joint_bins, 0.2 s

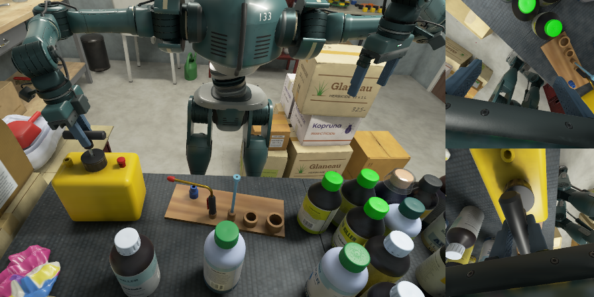R joints 89 83 -86 105 -78 88 -70, 391 -393 291, -1 21 -98, -100 -4 0, 22. L joints 121 73 -90 122 -66 110 -96, 327 307 439, 1 0 -100, 52 -85 0, 110. Torso joints 445. Base. Camera 908 -79 731, -75 5 -66, 1 100 6

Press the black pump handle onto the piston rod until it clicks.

125 128 126 127 127 124 126 0 128 127 128 128 128 128 128 255 128 128 128 128
